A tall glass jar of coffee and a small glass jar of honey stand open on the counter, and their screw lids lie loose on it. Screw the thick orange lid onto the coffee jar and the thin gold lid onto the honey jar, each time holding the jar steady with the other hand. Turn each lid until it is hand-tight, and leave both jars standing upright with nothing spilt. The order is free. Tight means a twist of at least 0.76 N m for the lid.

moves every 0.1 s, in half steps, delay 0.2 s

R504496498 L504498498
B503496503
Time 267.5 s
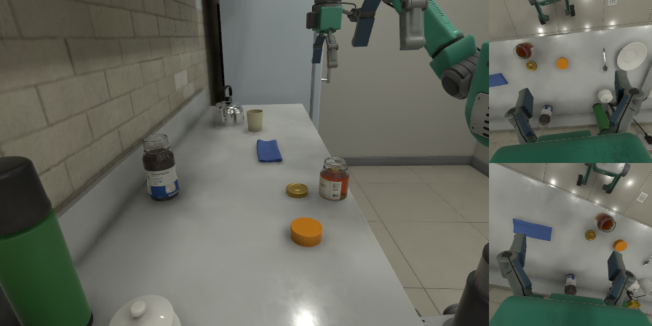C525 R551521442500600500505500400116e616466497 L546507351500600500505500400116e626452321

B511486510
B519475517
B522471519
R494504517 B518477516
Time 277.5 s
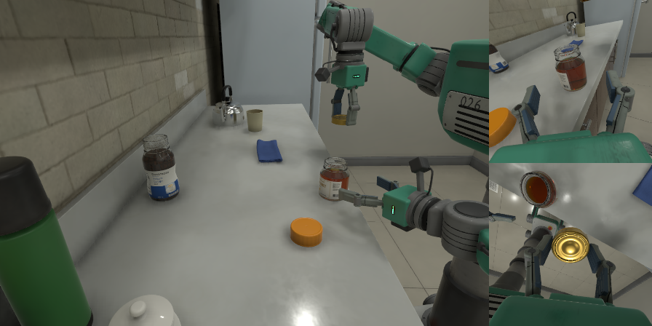C525 R563553428500600500478500598058e579492511 L561581386457512589590500544100e604564257

L474510559
L474512562
L474510559
L478508548
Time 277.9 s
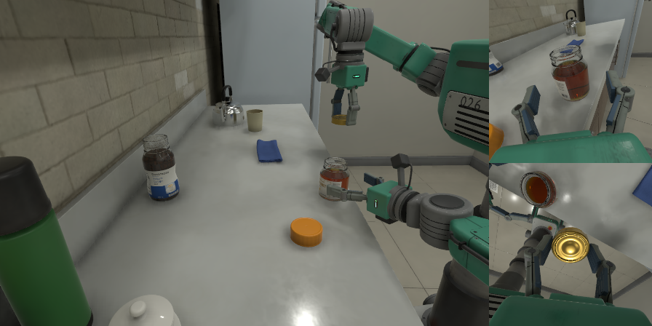C525 R563553428500600500478500598058e579492511 L556584397457512589590500543100e595566268

L485504533
L495500516
hold
hold
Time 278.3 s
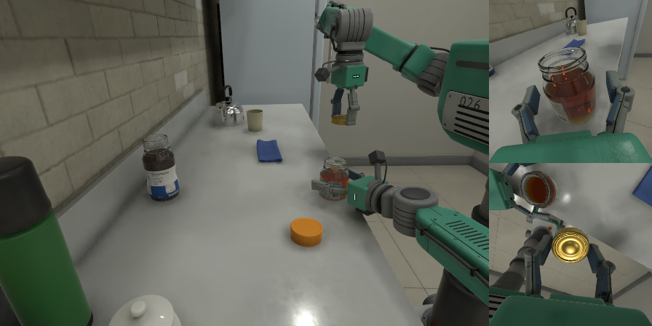C525 R563553428500600500478500598058e579492511 L551586407457513589590500543100e590568276

hold
hold
L502498497
hold
hold
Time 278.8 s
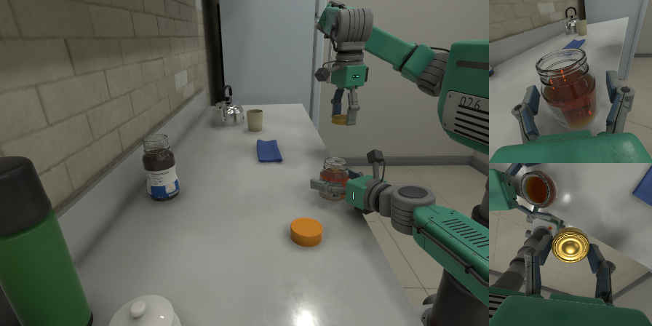C525 R563553428500600500478500598058e579492511 L551586407457513589590500544100e590568276

L501496498
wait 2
L503498499500500500460
L503498499500500500460
L503496499500500500460
hold
L501496498499500502460
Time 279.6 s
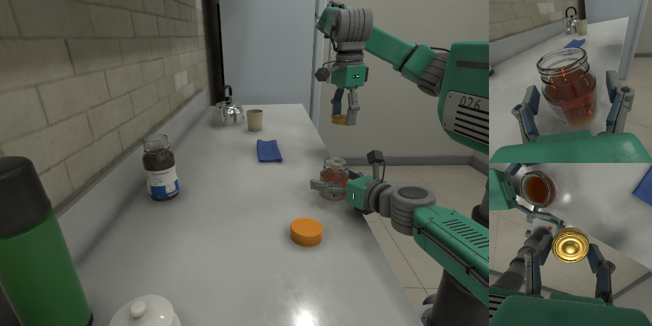C525 R563553428500600500478500598058e579492511 L551586407457513589590500544097e590568276

L501498498499500502460
L501498498502500501490
L501498498502500501490
R501502487500494500500 L501498498500500500490
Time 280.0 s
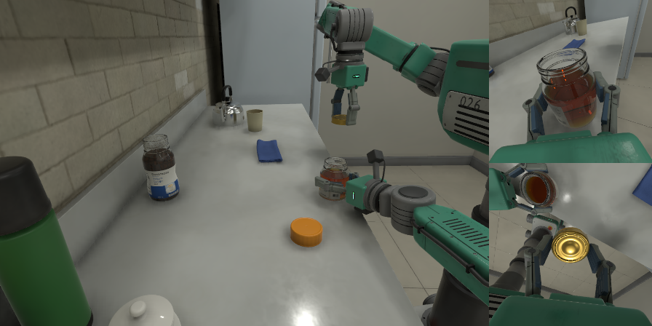C525 R563553428500600500478500598058e579492511 L551586407457512589590500543067e590568276

R496510467500482500500
R492516444500470500500
R489522426500462500500
R490522428499462502500e459518433
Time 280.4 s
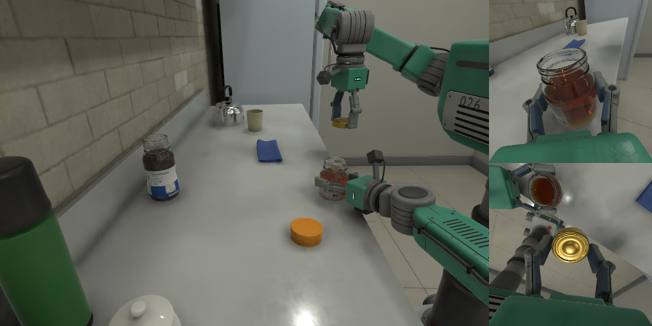C525 R562555422501600500466500594058e575492504 L551586407457513589590500543067e590568276

R494518445499470502500
R498510468499482502500
R501502487
hold
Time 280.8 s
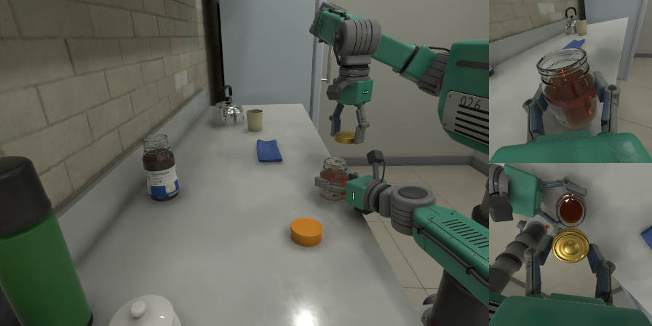C525 R560560410500600500446500584058e569494493 L551586407457513589590500543067e590568276

hold
R491506495500494500500
R481518486500486500500
R472526481501482498500
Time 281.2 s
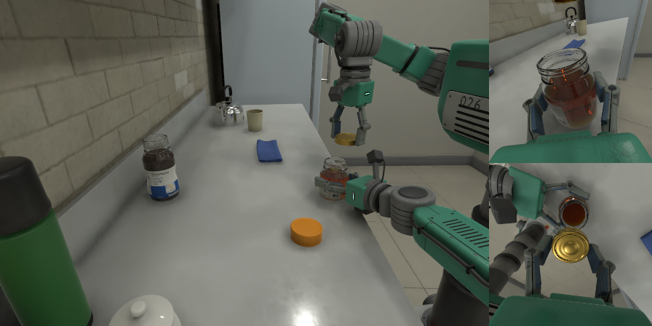C525 R559560409500600500444500583058e568495492 L551586407457513589590500543067e590568276

R472528481500480500500
R481526486499480502500
R491522492499480502500
R498516496500478500500e490522497
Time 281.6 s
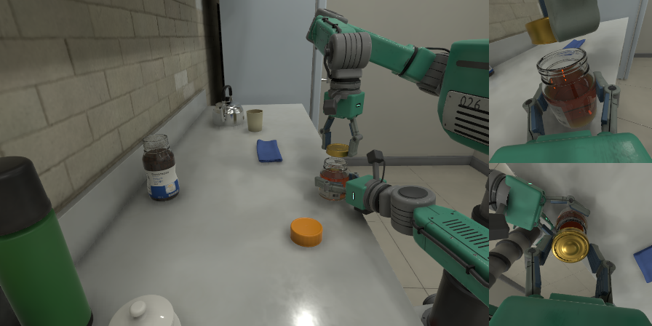C525 R553567405500600500432500574058e565499488 L551586407457513589590500543067e590568276

R501512498500474500500e491522499
R501510498500470500500e493518500
R503508499500466500500e495516501
R502506501500464500500
